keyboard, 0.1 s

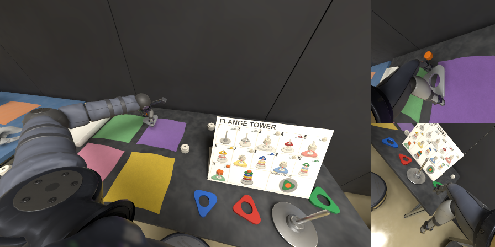R 531 382 -120, -2 100 0, -17 0 99, 96, tips 15 -12 123, 24 105 124, 6 106 125, -10 40 68, -21 39 60. L -217 504 593, 2 100 -2, 34 -2 -94, 88, tips 15 4 125, 24 -98 126, 6 -98 126, -10 -43 56, -22 -42 51. Base. Head 30 42. Camera 586, 0 67 74, 100 0 0

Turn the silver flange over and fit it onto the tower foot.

R> a12 r5 w10 j2 ring 0 0 -1 L> d2 r3 s5 k1 l1 x14
